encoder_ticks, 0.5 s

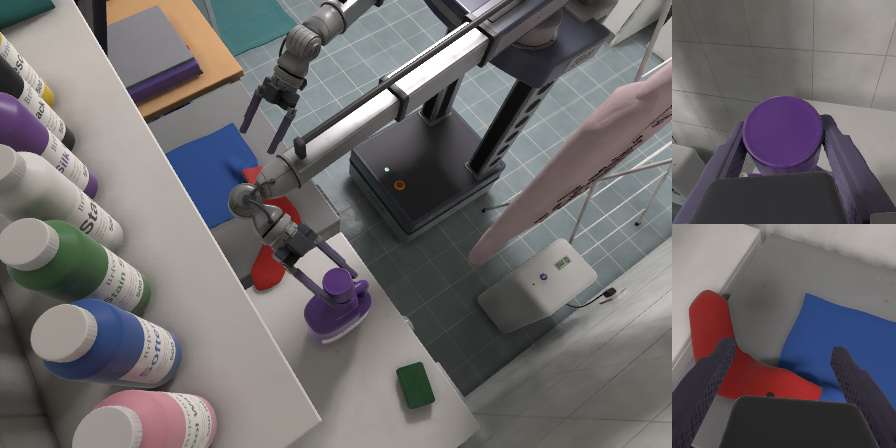R joints -17 89 109 0 -42 0, 793 55 1100, 71 22 -67, 29 -96 0, 80. L joints 7 231 237 -67 -102 95, 840 478 1167, -31 87 -39, 94 33 0, 56. Torso joints 770. Camera 975 641 1963, -23 -32 -92, -83 55 2
1856,89,109,2048,1572,2047,80,2123,231,237,1289,890,3130,56,770

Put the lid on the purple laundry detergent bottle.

1856,89,109,2048,1572,2047,80,2130,230,235,1324,899,3132,47,770
